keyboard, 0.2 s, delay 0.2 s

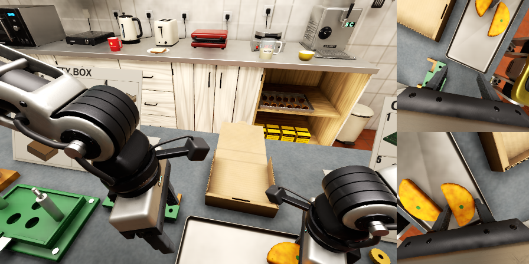R 196 409 129, 0 100 0, 47 0 88, 54. L -49 308 154, 24 97 0, 2 0 -100, 69. Base. Camera 428, 0 61 79, 100 0 0

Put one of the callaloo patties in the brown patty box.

R> r26 x3
